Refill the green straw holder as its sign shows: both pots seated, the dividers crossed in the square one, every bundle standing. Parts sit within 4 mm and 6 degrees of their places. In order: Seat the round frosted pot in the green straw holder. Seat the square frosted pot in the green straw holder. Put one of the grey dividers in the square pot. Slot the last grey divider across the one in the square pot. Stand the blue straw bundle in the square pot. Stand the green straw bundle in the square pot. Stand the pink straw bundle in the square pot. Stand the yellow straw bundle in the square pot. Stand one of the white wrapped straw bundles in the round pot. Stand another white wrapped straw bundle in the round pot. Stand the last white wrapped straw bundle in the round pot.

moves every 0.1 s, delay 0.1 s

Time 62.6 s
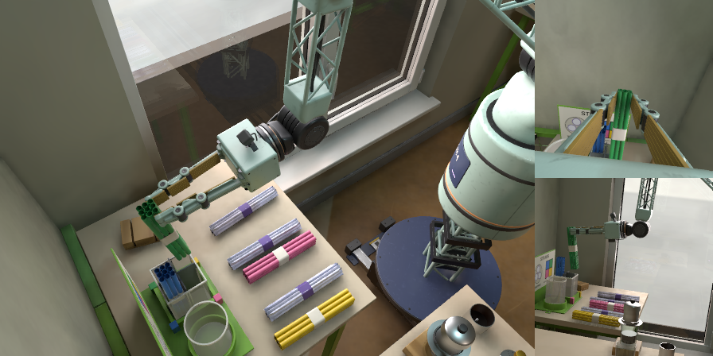C552 R446667362417513446446498584036e536537411

R488503492493498508500
R493503497496499504500
hold
hold
hold
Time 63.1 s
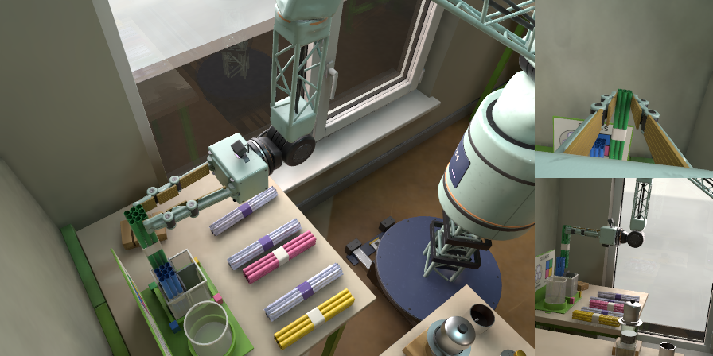C552 R442667359418500443443500582036e527550410

hold
hold
R500509499
R499517499
R499523500
R500525500
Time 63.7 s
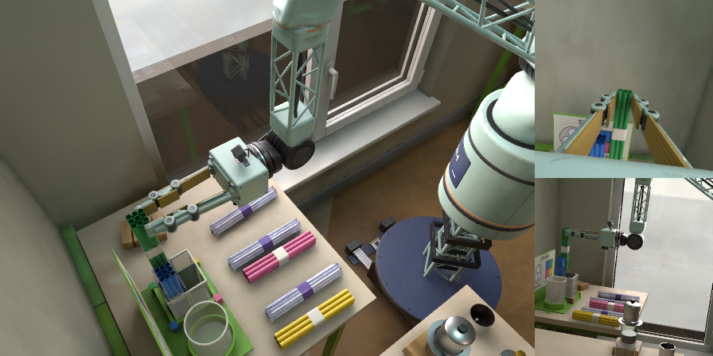C552 R442671359418500443443500582036e525553409

R500531500
R499538500
R500541501
R500539500
R500532500500500500500
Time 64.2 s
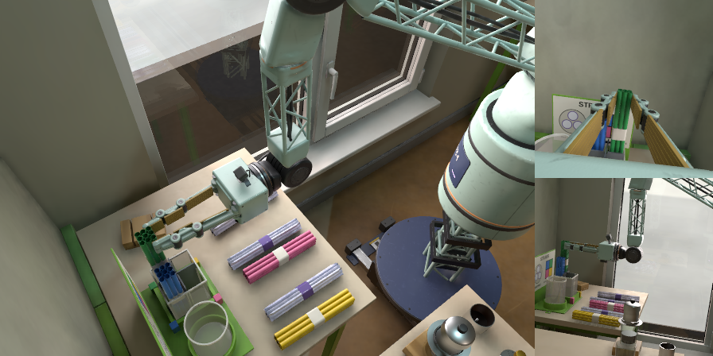C552 R442689359418500443443500582036e517569408

R500525500
R501521500
R500519500
R500519500
R500516500
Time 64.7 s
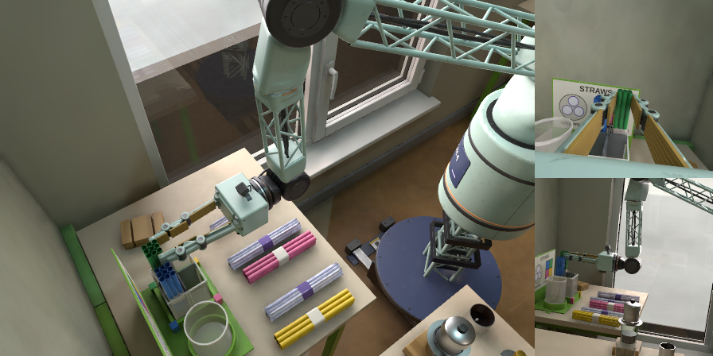C552 R441702359418500443443500582036e511583407

R500514500
R500511500
R500506500
hold
R501502500
